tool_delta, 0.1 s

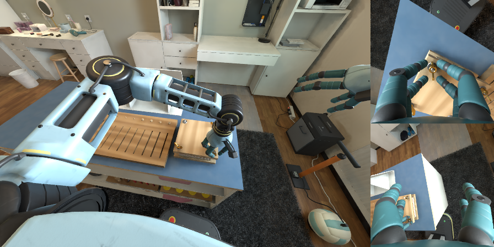R 416 239 319, -11 82 57, 87 35 -33, 112, tips 19 -66 131, 19 66 131, -19 66 131, -19 -66 131. L 118 454 242, 0 100 -1, -96 -1 -29, 16, tips 19 16 131, 19 -16 131, -19 -16 131, -19 16 131. Base. Head 17 50. Camera 1330, 0 76 65, 100 0 0

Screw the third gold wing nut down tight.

R500500500t500501501i500500500m500500500r500500500 L500501488500500460500t500500500i500500500m500500500r500500500 B500500500
